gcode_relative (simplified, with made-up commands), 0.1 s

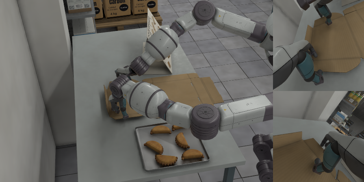R 986 -151 20, 11 -13 -99, 66 -74 17, 37, tips 24 23 134, 22 107 139, 9 54 93. L 954 123 17, -15 16 -98, -65 73 22, 37, tips 21 -17 139, 24 -94 138, 8 -54 93. Base. Camera 626 1462 1195, 14 -79 -60, -99 -14 -5

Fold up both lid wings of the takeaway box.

T1 G91 G1 X1.6 Y-6.4 Z1.0 A1.9 B2.4 C0.2 S18.8
T1 M100 (thumb) -0.8 0.0 -1.0
T1 M100 (index) 1.2 -1.9 -2.5
T2 G91 G1 X-1.2 Y5.4 Z0.6 A-2.2 B-1.6 C-0.2 S23.8
T2 M100 (thumb) 0.1 -1.0 -0.1
